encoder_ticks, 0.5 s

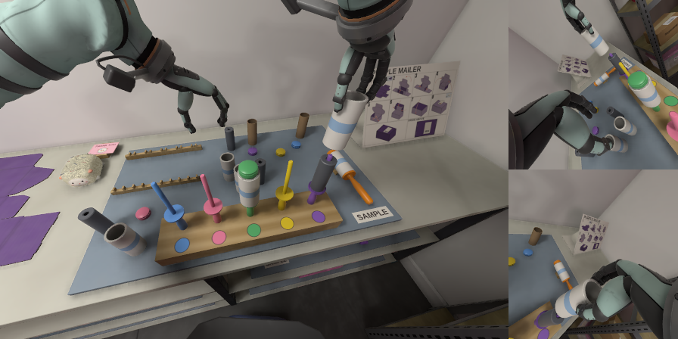R joints 150 55 -105 102 -121 130 -107, 471 -143 1169, 1 0 -100, 55 -83 1, 39, tips 13 14 104, 18 66 106, 3 66 106. L joints 100 70 -56 106 132 -84 26, 491 118 1106, 0 1 -100, -48 88 1, 48, tips 13 -9 104, 18 -70 105, 3 -70 105. Torso joints 187. Base. Head 3 36. Camera 183 4 1305, 68 4 -73, 4 -100 -1
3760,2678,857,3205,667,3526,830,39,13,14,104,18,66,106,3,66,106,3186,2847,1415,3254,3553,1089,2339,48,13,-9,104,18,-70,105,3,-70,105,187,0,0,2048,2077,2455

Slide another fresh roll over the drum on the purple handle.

3754,2696,872,3249,676,3522,857,24,13,17,104,18,64,105,3,65,106,3187,2847,1414,3255,3551,1090,2339,49,13,-9,104,17,-70,105,3,-70,105,187,0,0,2048,2077,2453
